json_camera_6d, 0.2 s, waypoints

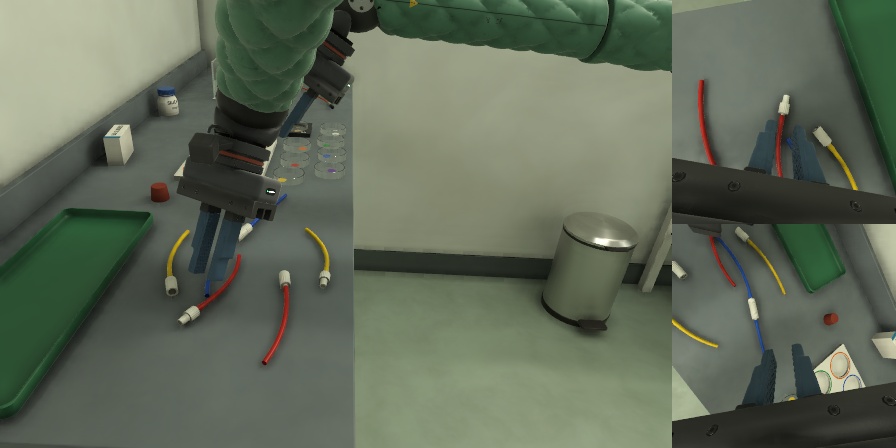R -88 -150 750, -57 78 26, -80 -60 3, 19. L -151 50 593, -28 96 6, -86 -28 42, 19. Camera 391, 4 -87 -48
{"right": {"position": [-0.088, -0.150, 0.750], "rotation": [-0.184, 0.191, -0.964, -0.799, -0.601, 0.033], "gripper": 0.019}, "left": {"position": [-0.151, 0.050, 0.593], "rotation": [-0.421, -0.062, -0.905, -0.864, -0.277, 0.421], "gripper": 0.019}}

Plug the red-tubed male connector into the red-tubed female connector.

{"right": {"position": [-0.088, -0.149, 0.750], "rotation": [-0.186, 0.193, -0.964, -0.798, -0.601, 0.034], "gripper": 0.019}, "left": {"position": [-0.152, 0.053, 0.593], "rotation": [-0.421, -0.064, -0.905, -0.864, -0.277, 0.421], "gripper": 0.019}}
